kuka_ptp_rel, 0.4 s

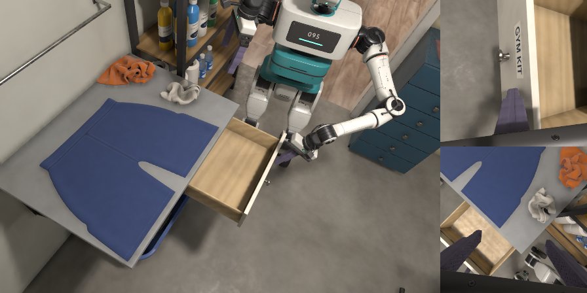R joints 143 38 -113 85 -63 109 -75, 452 -284 510, 9 -19 -98, -91 -42 0, 128. L joints 69 30 -84 83 -95 57 -133, 534 32 106, 12 -47 -88, -7 -88 46, 0. Torso joints 335. Base. Camera 1285 -148 1201, -55 -6 -83, -29 95 12

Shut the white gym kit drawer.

L: PTP_REL {A1 -0.44, A2 -4.04, A3 -0.36, A4 -0.40, A5 -2.04, A6 -1.53, A7 3.63}
